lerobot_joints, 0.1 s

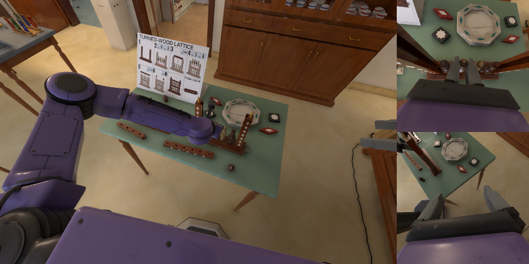R joints 126 97 61 97 98 82 -77, 495 -452 286, 45 54 -71, 76 -65 0, 94. L joints 97 28 60 110 18 62 76, 550 25 122, 67 -22 -71, -31 -95 -1, 19. Torso joints 752. Base. Camera 120 14 696, 55 11 -83, 20 -98 0
{"right_j1.pos": 126.4, "right_j2.pos": 97.4, "right_j3.pos": 61.5, "right_j4.pos": 96.9, "right_j5.pos": 97.8, "right_j6.pos": 82.1, "right_j7.pos": -76.9, "right_grip.pos": 100, "left_j1.pos": 97.3, "left_j2.pos": 27.6, "left_j3.pos": 59.5, "left_j4.pos": 110.2, "left_j5.pos": 17.5, "left_j6.pos": 61.7, "left_j7.pos": 76.3, "left_grip.pos": 20, "t1.pos": 751.7, "forward.pos": 0.0, "left.pos": 0.0, "turn_left.pos": 0.0}

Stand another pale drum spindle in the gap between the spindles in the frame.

{"right_j1.pos": 126.4, "right_j2.pos": 97.4, "right_j3.pos": 61.5, "right_j4.pos": 96.9, "right_j5.pos": 97.8, "right_j6.pos": 82.1, "right_j7.pos": -76.9, "right_grip.pos": 100, "left_j1.pos": 95.7, "left_j2.pos": 27.1, "left_j3.pos": 59.1, "left_j4.pos": 109.1, "left_j5.pos": 15.8, "left_j6.pos": 61.3, "left_j7.pos": 77.4, "left_grip.pos": 0, "t1.pos": 751.7, "forward.pos": 0.1, "left.pos": 0.0, "turn_left.pos": 0.0}
